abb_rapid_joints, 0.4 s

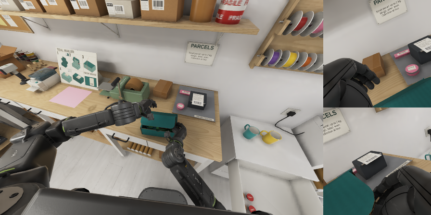R joints -4 7 -46 117 -56 -71 133, 455 -34 968, 79 41 -45, 46 -89 0, 1, tips 14 37 102, 18 51 105, 3 50 105, -11 45 102, -23 49 91. L joints 50 49 -63 136 25 -74 81, 461 81 1063, 18 -33 -93, -98 3 -21, 55, tips 13 -6 104, 17 -74 105, 3 -73 105, -11 -73 102, -22 -72 92. Torso joints 815. Base. Head 6 49. Camera 130 9 1483, 66 6 -75, 10 -100 0
T_ROB_R: MoveAbsJ [-3.9,7.4,-45.7,117.4,-56.1,-71.2,132.7], vmax, fine, tool0;
T_ROB_R: g_MoveTo 1.1;
T_ROB_R: Set_thumb [14.3,36.8,102.3];
T_ROB_R: Set_index [17.8,51.5,104.8];
T_ROB_R: Set_middle [2.9,49.6,105.4];
T_ROB_R: Set_ring [-10.7,45.0,102.3];
T_ROB_R: Set_little [-23.1,48.6,91.2];
T_ROB_L: MoveAbsJ [49.6,49.4,-62.7,135.9,25.2,-74.0,81.0], vmax, fine, tool0;
T_ROB_L: g_MoveTo 55.3;
T_ROB_L: Set_thumb [12.6,-5.5,104.3];
T_ROB_L: Set_index [17.2,-73.5,105.2];
T_ROB_L: Set_middle [3.1,-73.2,105.1];
T_ROB_L: Set_ring [-10.8,-73.4,102.1];
T_ROB_L: Set_little [-22.4,-72.1,92.5];
Set_torso [815.3];
Set_base [0.0,0.0,0.0];
Set_head [5.6,48.7];

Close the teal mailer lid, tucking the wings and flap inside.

T_ROB_R: MoveAbsJ [-3.9,7.4,-45.7,117.4,-55.9,-71.0,132.7], vmax, fine, tool0;
T_ROB_R: g_MoveTo 0.0;
T_ROB_R: Set_thumb [13.3,49.8,96.3];
T_ROB_R: Set_index [17.3,43.2,102.0];
T_ROB_R: Set_middle [3.4,43.2,102.6];
T_ROB_R: Set_ring [-10.8,44.9,102.3];
T_ROB_R: Set_little [-23.2,48.5,91.1];
T_ROB_L: MoveAbsJ [62.8,40.6,-74.0,131.9,31.3,-78.9,76.2], vmax, fine, tool0;
T_ROB_L: g_MoveTo 55.6;
T_ROB_L: Set_thumb [12.4,-6.0,104.2];
T_ROB_L: Set_index [17.2,-73.8,105.2];
T_ROB_L: Set_middle [3.2,-73.4,105.1];
T_ROB_L: Set_ring [-10.7,-73.6,102.2];
T_ROB_L: Set_little [-23.1,-75.0,91.3];
Set_base [0.0,0.1,0.0];
